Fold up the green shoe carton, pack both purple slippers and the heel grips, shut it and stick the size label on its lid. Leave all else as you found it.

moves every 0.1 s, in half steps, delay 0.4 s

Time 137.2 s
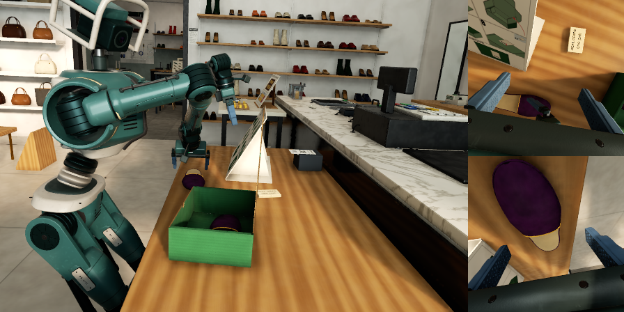C516 R466607586496584555400500492110e480519494 L505560582526597502508500400100e456528644

hold
hold
R511528518499496499500
R517556532499492499500e515586513
R511564523500494500500e516594503 L500500503
R505552507e510570495
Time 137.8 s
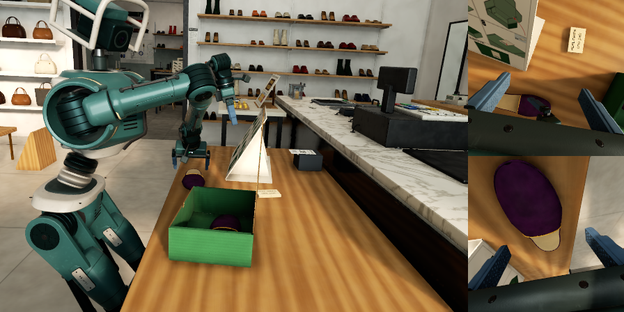C516 R467607586496584555400500492110e480519494 L505560582526597502508500400100e456527644

R500530500e503534500
Re500508500 L500502500
hold
R500498500500500500496
hold
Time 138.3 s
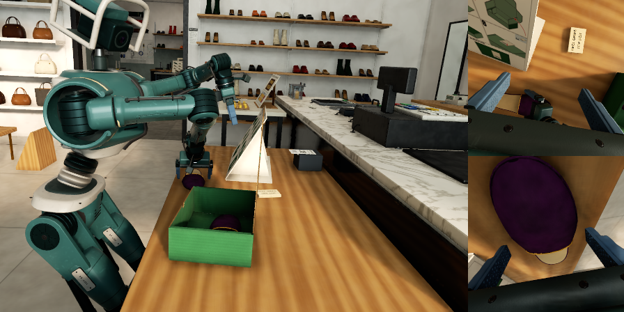C516 R469620590494584554401500488110e483538495 L505560582526597502508500400100e456527645

R500500500500500500496
hold
R500500500500500500496
hold
R500500500500500500496
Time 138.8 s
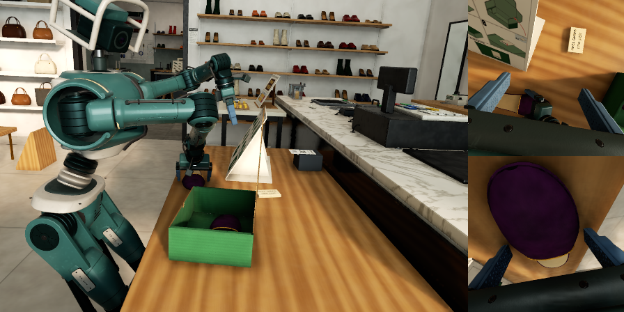C516 R469620590494584554401500488102e483538495 L505560582526597502508500400100e456528644

hold
R500500500500500500496
hold
R500500500500500500496
hold
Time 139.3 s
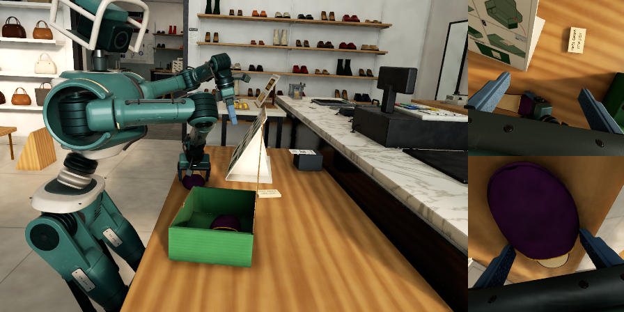C516 R469620590494584554401500489094e483538495 L505560582526597502508500400100e456528644

R500500500500500500496
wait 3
R501448501 L519526488497472503504
R501400499 L538554475495444506500
R492396482 L545564471493436507500e546510458
R478418467 L542562471492436506500
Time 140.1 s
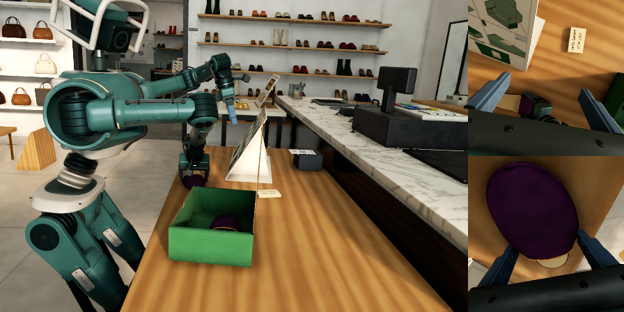C516 R469620590494584554401500489086e483538495 L505560582526597502508500400100e456528644

R458452439 L544564469493436505500
R446484417 L544564469495436506500
R464498444 L542562471496436504500
R486500482 L542560471499436501500
L544562472500434500500
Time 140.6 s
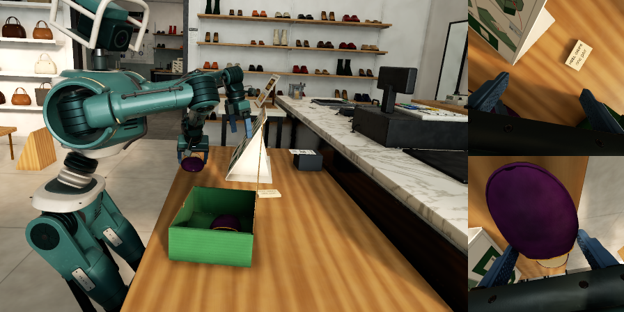C516 R466599585494584554401501489086e482521485 L515575575517598508557496418104e468532633

L545562471500434500500
L544560472503436500500
L542562471504436501500
L544562469503436500500
L539556471503440500500
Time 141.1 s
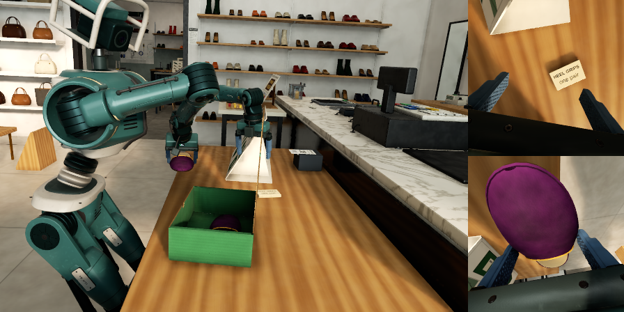C516 R459598575494584554401500488086e482518481 L527592567506599513594498467104e478540617

R500500500 L523534483501462499500
L507510495
L501500501
L501500501500500500500
hold
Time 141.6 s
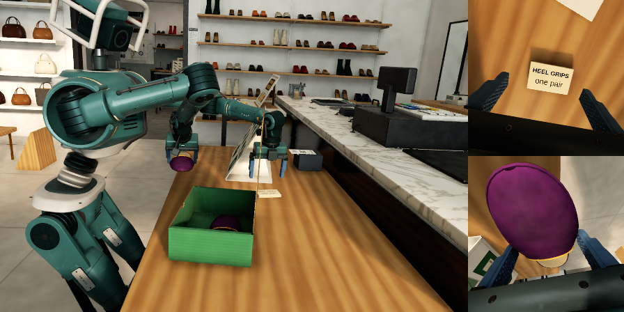C516 R459598575494584554401500488086e482518481 L538608559495598517597501525104e483547596

hold
hold
hold
L504528504500510500500
L507556507500518500500
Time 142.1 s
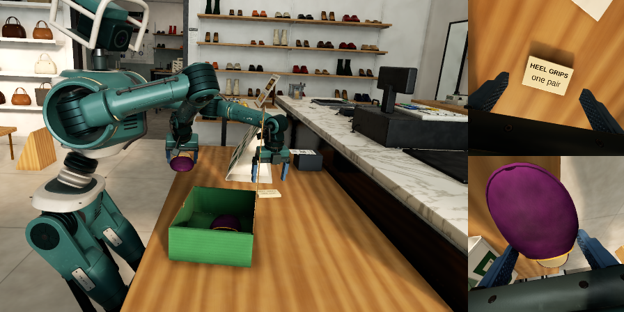C516 R459598575494584554401500488086e482518481 L539609559495598517596500527104e483548596

L504562504500514500500
L501552501
L500532500
hold
hold
L500498500500500500497
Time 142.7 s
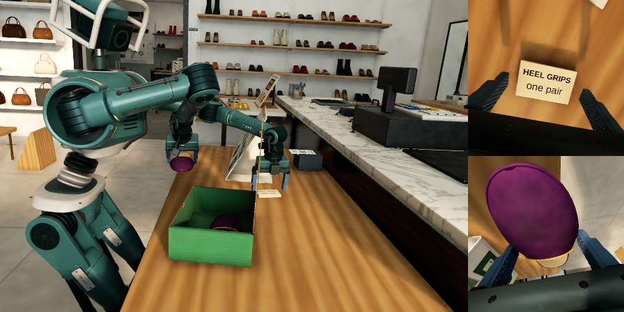C516 R459598575494584554401500488086e482518481 L540621560497598517598500518104e482553595

hold
L500500500500500500497
hold
L500500500500500500497
hold
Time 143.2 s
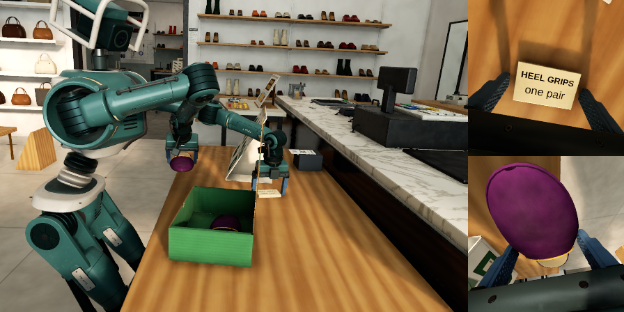C516 R459598575494584554401500488086e482518481 L540622560497598517598500518101e482554594

L500500500500500500497
hold
L500500500500500500497
hold
L500500500500500500497
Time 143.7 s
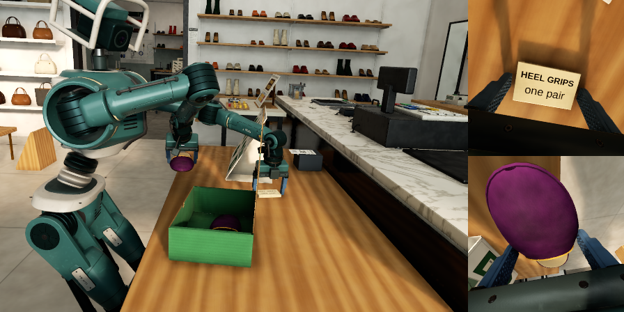C516 R459598575494584554401500488086e482518481 L540622560497598517598500518092e482554594

hold
L500500500500500500497
hold
L500500500500500500497
hold
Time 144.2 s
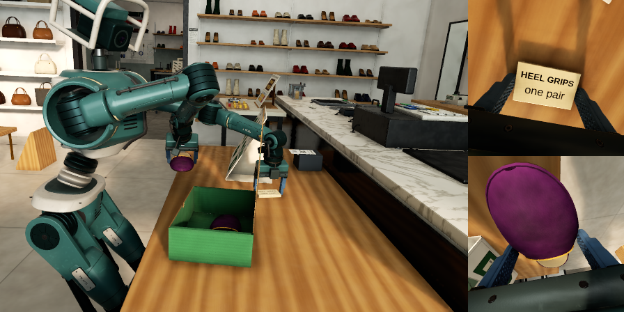C516 R459598575494584554401500488086e482518481 L540622560497598517598500518086e482554594

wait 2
L501444499
L499388499
L483370507
L465382515499500501500
L448394526
L430400534e475448579
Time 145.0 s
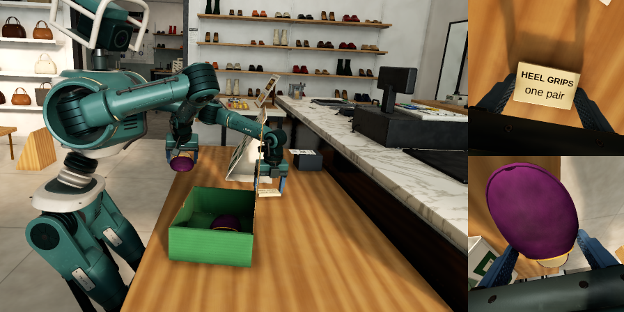C516 R460598575494584554401500488086e482518481 L540614559497598517598500518083e483548597

L421402537e467432575
L420400536e458414567
L419402537e450406559
L425410535e446410548
L454446521499498501500e465448527
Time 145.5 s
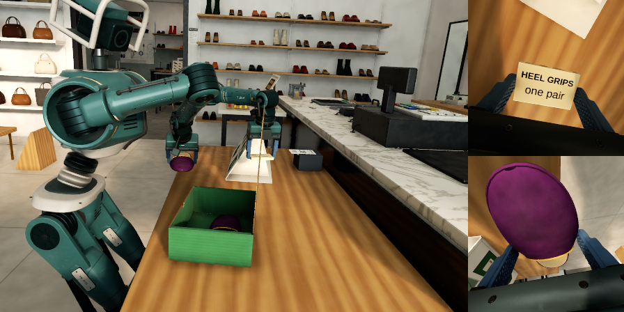C516 R459598575494584554401500488086e482518481 L526583566498599517598499518083e478531615

L485484505e488484508
hold
hold
L499500501
B498497498
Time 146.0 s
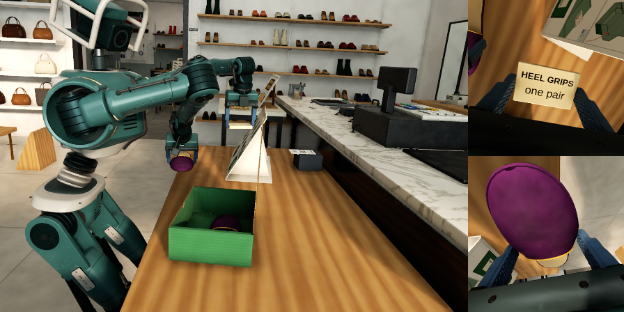C516 R459598575494584554401501488086e482518481 L509562574498599517598499518083e467514626

B495491495
B493484492
B491479489
B488474485
B486471483
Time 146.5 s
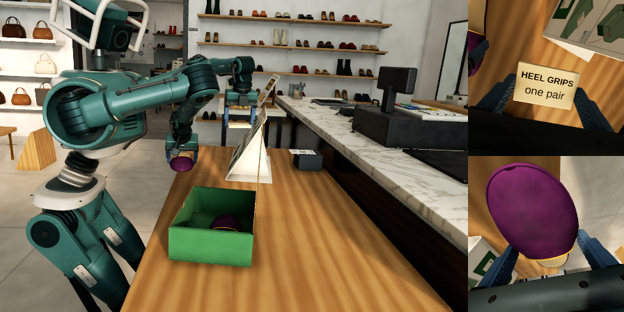C516 R459598574494584554401500489086e481518478 L509563573497599517598500518083e467514624

B485468483
B484466482
B484466481
B484468481
B486470483
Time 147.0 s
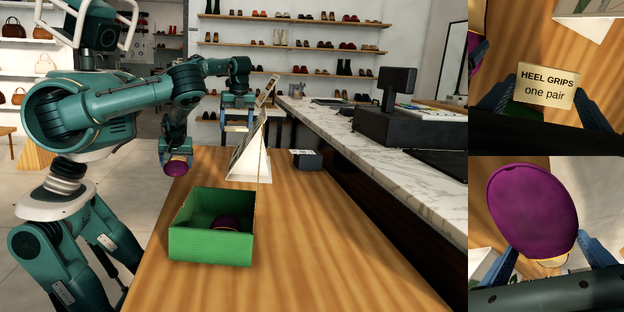C516 R455598557497584554400500494086e471518459 L505562553498599517599500513083e466514605

B488473486
B490478488
B492483490
B494489494
B497495497
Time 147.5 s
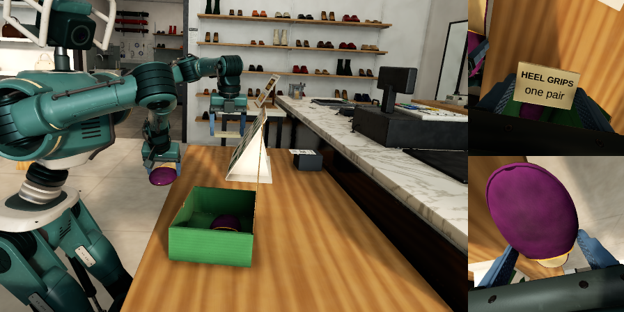C516 R448598535501584554400501501086e458518436 L498562527499599517600500506083e463514582

hold
hold
hold
hold
R539480462500502500500
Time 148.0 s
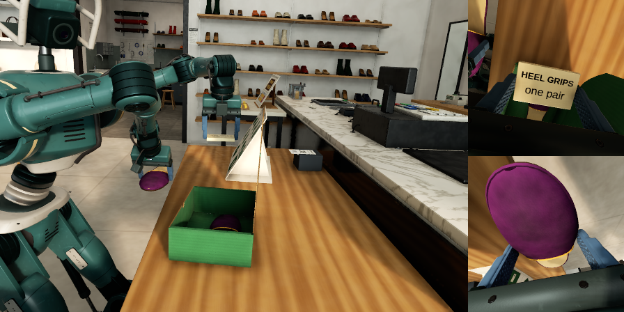C516 R445598526502584554400501504086e454518429 L494562518500598517600500503083e461514575

R578462428500504500500
R594464410500504500500
R590480409500504500500
R588490407500504500500
R587498403499504499500
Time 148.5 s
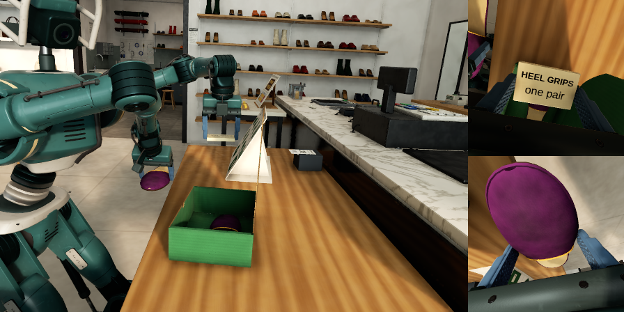C516 R452595521503584554400501505086e453518419 L495562518500599517600500503083e461514576

R588502402499504499500
R588502402499504499500
R586502400499504499500
R580500411
R549500445500502500500
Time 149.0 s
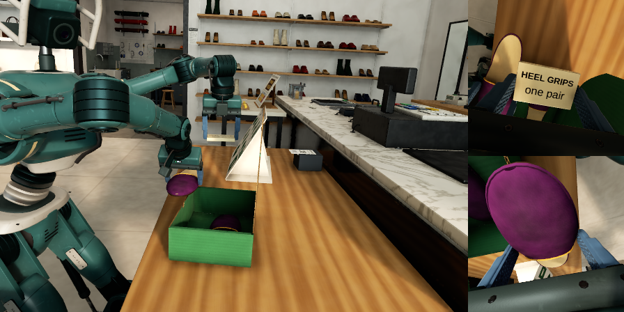C516 R476591494504584554400500508086e446527395 L495562518500599517600500503083e461514575

R516500482
hold
hold
hold
hold
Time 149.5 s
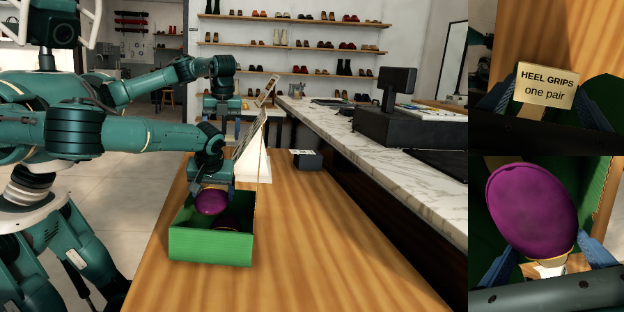C516 R495591473505584554401499511086e442533387 L495562518499599517600500503083e461514575

R499498501
R499498504
hold
R500500500
hold
hold
